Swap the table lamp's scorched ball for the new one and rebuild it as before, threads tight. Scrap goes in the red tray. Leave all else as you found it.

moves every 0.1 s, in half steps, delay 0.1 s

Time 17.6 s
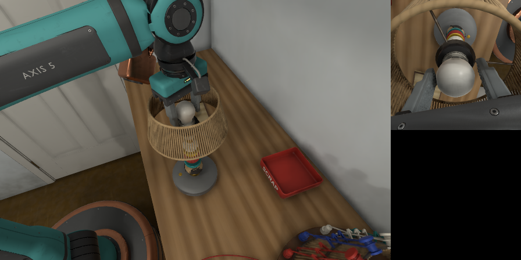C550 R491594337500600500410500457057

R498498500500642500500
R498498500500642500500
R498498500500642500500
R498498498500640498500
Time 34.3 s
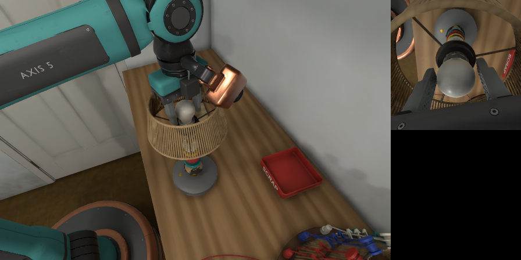C550 R491593337500600500594500533057

R498498500500642500500
R498498498500642500500
R498496498500640500500
R498498498500640502500
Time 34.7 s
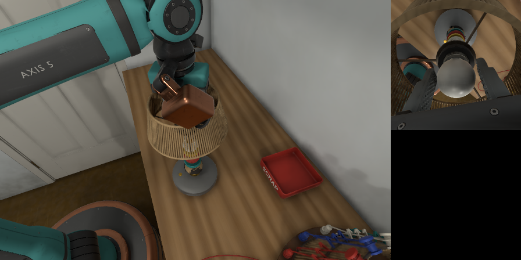C550 R491593337501600500588499452057

R498498500500612502500
R498498498500568500500
hold
hold
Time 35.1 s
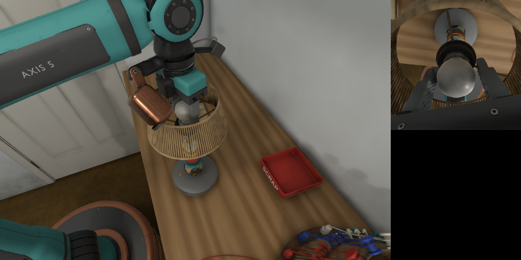C550 R491593337500600500562500422057

hold
hold
R498498500500500500484
hold
hold
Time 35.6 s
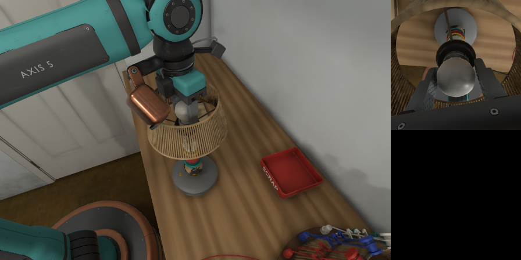C550 R491593337500600500562500421045

hold
R498498500500490500500
R498498500500452500500
R498498500500410500500
R498498500500382500500
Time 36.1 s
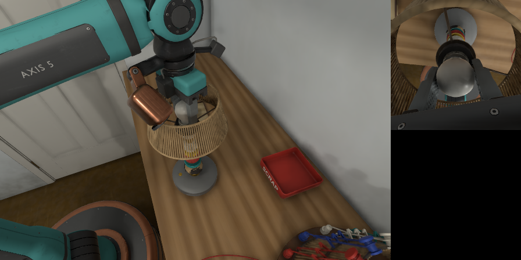C550 R491593337500600500573500431045

R498498500500370500500
R498498500500368500500
R498498500500368500500
R498498500502368500500
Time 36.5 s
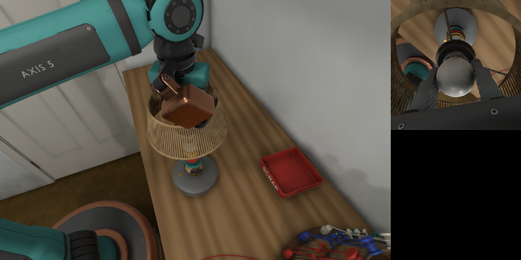C550 R491593337500600499600500500045

R498496500502368500500
R498496500502366500500
R498496500500368500500
R498496500502368500500
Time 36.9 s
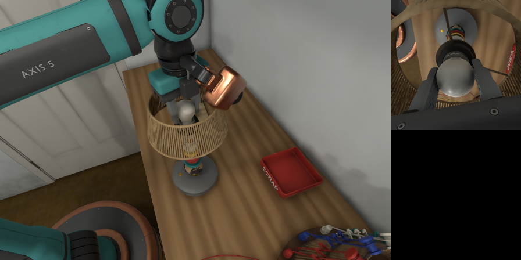C550 R491593337500600500563500577045

R498496500502368500500
R496496501502368500500
R496496501502368500500
R496496501502368500500
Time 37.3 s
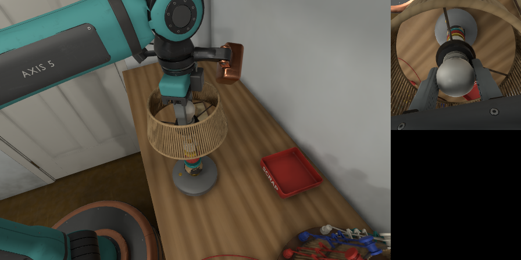C550 R491593337500600500500500600045

R498496500502368500500
R498496500502368500500
R498496500502370500500
R498496498502370500500
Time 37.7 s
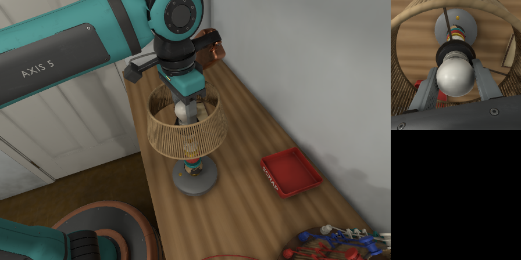C550 R491593337500600500429500571045

R498496498500368502500
R498496498500368502500
R498496498500378500500
R498494498500416500500
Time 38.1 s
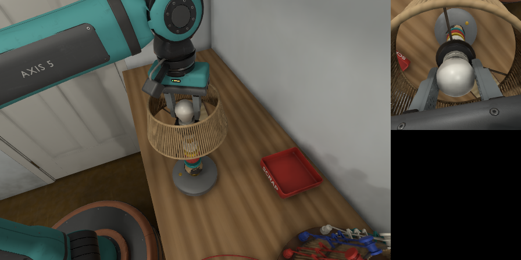C550 R491593337500600500400500501045

R498492500
hold
hold
R498496498
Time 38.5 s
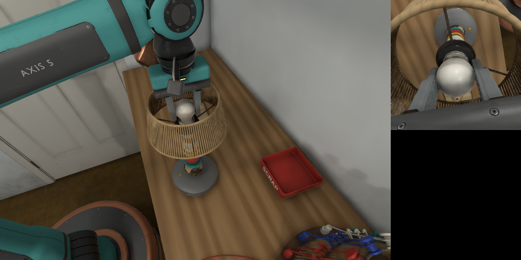C550 R491592337500600500403500474045

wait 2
R498494498
R498482498
R498468500
R503456510
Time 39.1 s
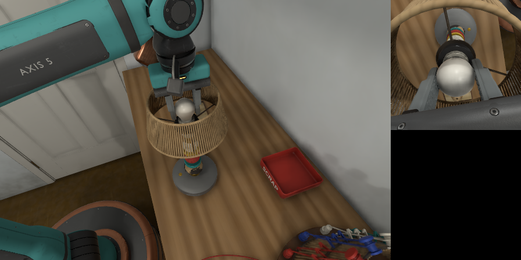C550 R491590337500600500403500474045

R512454525
R528474552500502500500
R542500577500504500500
R553522597500506500500
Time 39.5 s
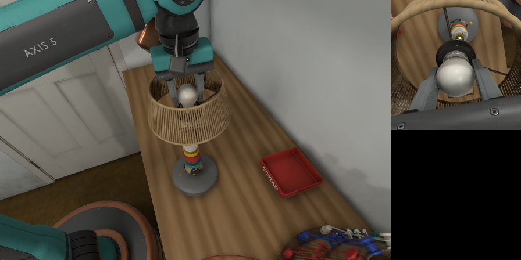C550 R495586345500600500403500475045

R557532609500506500500
R559538613502508500500
R559542613502508500500
R559546611502508500500
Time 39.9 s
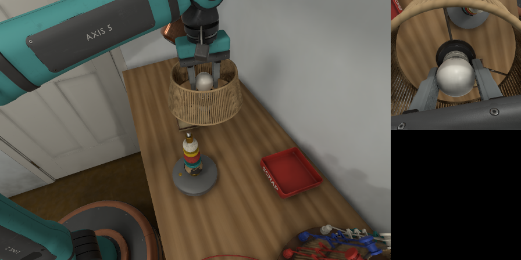C550 R506592364500600500402500479045

R558552609502506500500
R556558605500506500500
R556564603500506500500
R553570599500508498500
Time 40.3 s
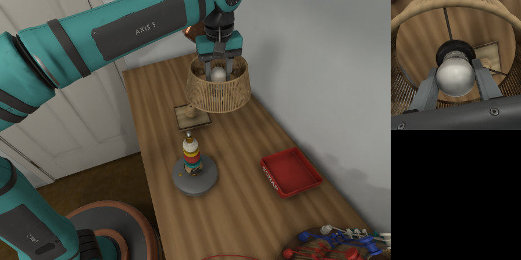C550 R517604385499600499401499484045

R553574597502508498500
R551578596
R550578594502506500500
R547584588502506500500
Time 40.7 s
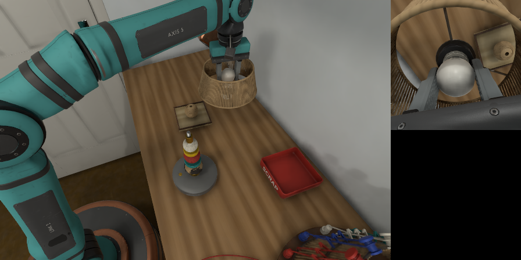C550 R525616400500600500401500487045

R544592580502506500500
R533604558
R520612538500502500500
R509602517
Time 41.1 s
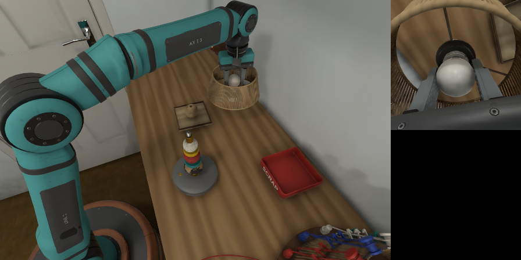C550 R531634411500600500400500490045

R503584504
R500558498
R497538496
R498524498
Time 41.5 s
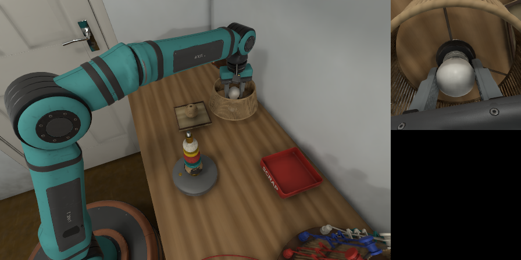C550 R531647412500600500400500490045

R498518498
R498510498
hold
hold
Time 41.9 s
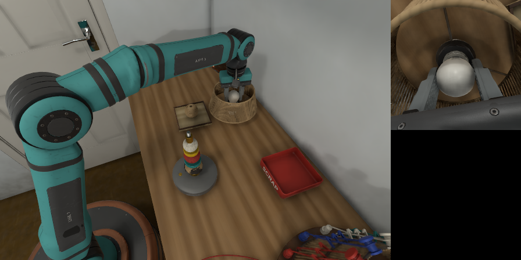C550 R531650412500600500400500490045

R500498498500500500514
hold
hold
hold
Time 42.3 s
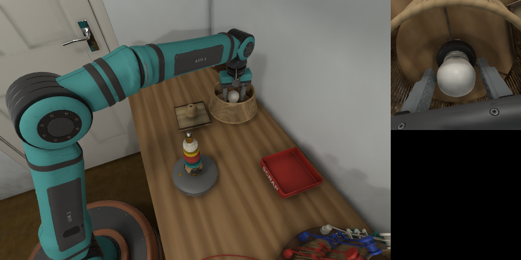C550 R532650412500600500400500490059

R498494498
R498484498
R498466498
R498436498
R497408496
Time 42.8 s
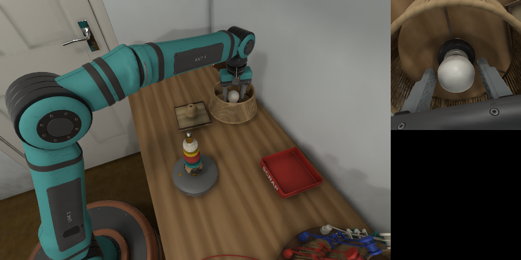C550 R531643412500600500400500490059

R490394487
R482396472498498498500
R464414445492492497500
R447434417483484494500
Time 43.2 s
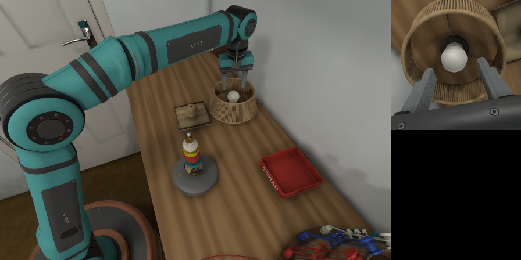C550 R528627407501600497401501488059

R434448398479480493500
R429454391479480493500
R429456389479482493500
R429456389477482493500
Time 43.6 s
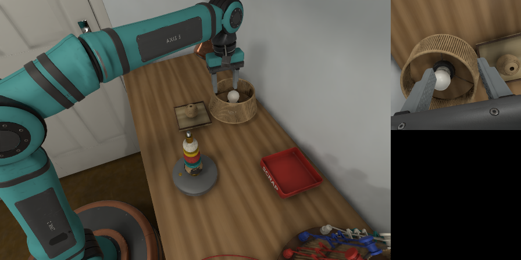C550 R518621391506599487403503477059

R429456389477482493500
R429456389477480493500
R429456389479480493500
R429456389479480495500
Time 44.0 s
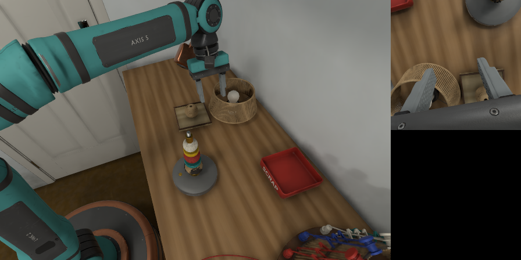C550 R506613372512596475406503466059

R429456389479482495500
R431456391477482493500
R434458395479482493500
R437460404481484495500
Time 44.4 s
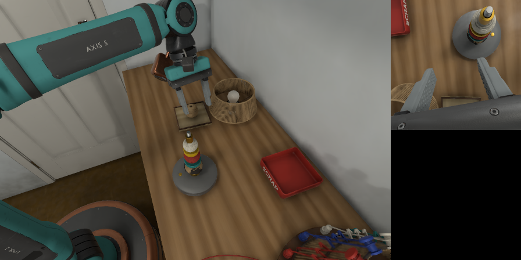C550 R495606354519592465411502455059

R450468422485488496500
R464478447488492498500
R481488470
hold
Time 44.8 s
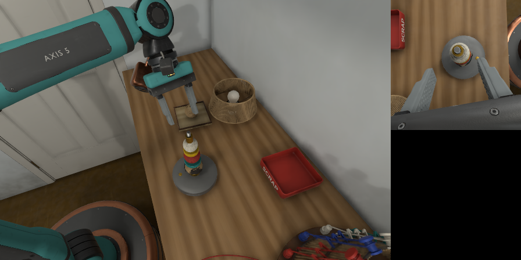C550 R488602343523588460414500450059

hold
R498496498500500500500
hold
hold
R498498498
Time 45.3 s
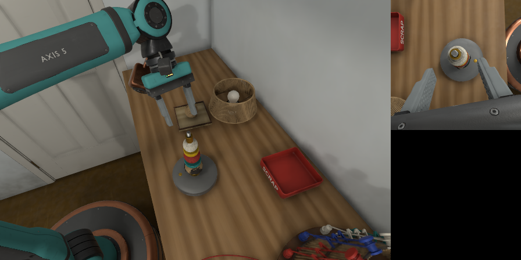C550 R488602343523588459414500450059

R497500496500500500479
R502510490
R508522483
R514542472
R517556465
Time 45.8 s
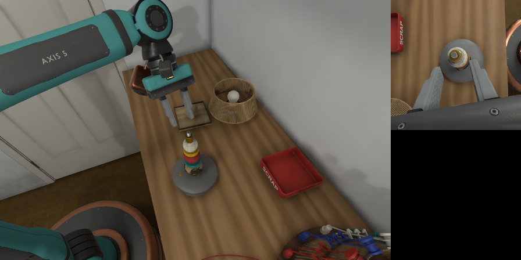C550 R489606341523588459414500449038

R513558468
R509548478
R504528487
hold
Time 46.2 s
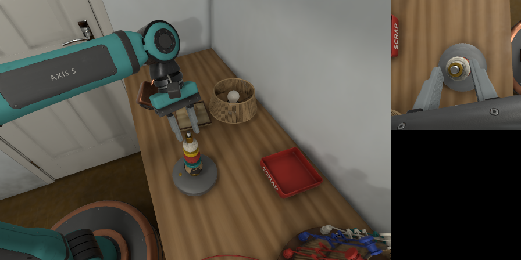C550 R492614337523588459414499450038

R498502498
hold
hold
hold
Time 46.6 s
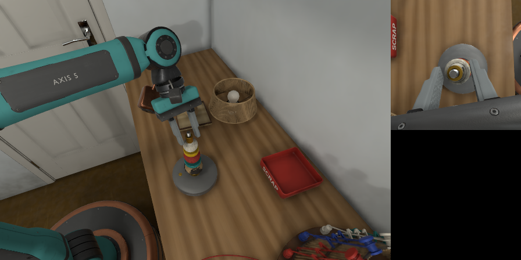C550 R492615336523588459414500450038

R500498498500500498476
hold
hold
R498498498
